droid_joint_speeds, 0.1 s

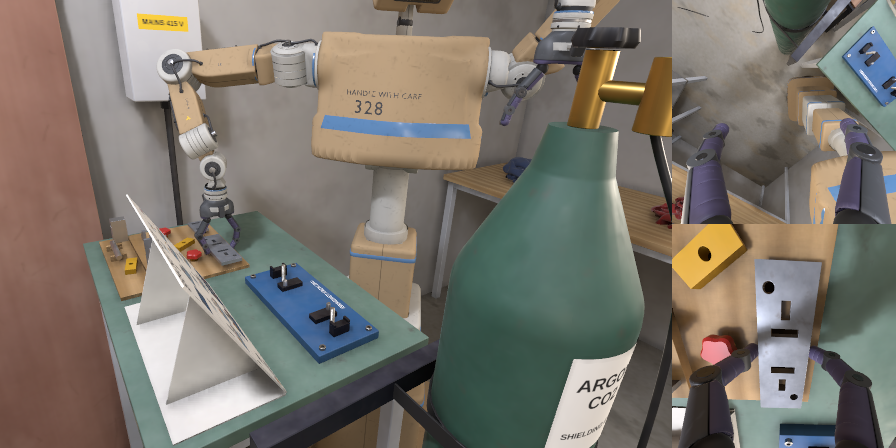R joints 70 86 -129 120 -36 -27 -24, 137 -456 32, 0 0 -100, -71 70 0, 55, tips 0 -36 146, 0 35 147. L joints -17 146 47 119 -69 52 -107, 295 284 455, 0 0 -100, 0 -100 0, 126, tips 0 75 146, 0 -74 147. Torso joints 665. Base. Camera 1123 41 560, -91 -15 -39, -18 98 4

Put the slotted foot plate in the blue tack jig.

[0.02, 0.03, 0.02, 0.03, -0.05, 0.00, 0.01, 0.71, 0.000, 0.119, -0.043, 0.000, -0.159, -0.070, 0.00, 0.00, 0.00, 0.00, 0.00, 0.00, 0.00, 0.00, 0.000, 0.000, 0.000, 0.000, 0.000, 0.000, 0.000, 0.000, 0.000, 0.00]
